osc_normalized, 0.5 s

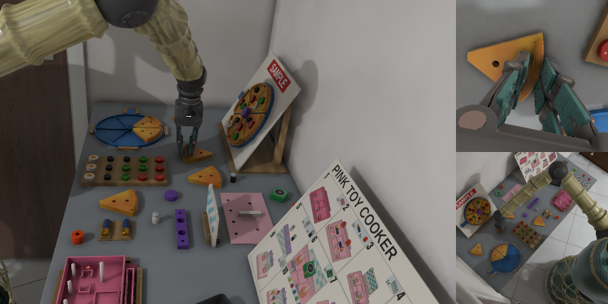R 782 -86 30, 0 0 -100, -92 40 0, 19. Camera 280 -1102 683, 47 73 -50, 87 -48 11

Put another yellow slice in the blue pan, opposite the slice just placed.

[-0.005, 0.009, 0.110, -0.002, -0.002, 0.008, 0.83]
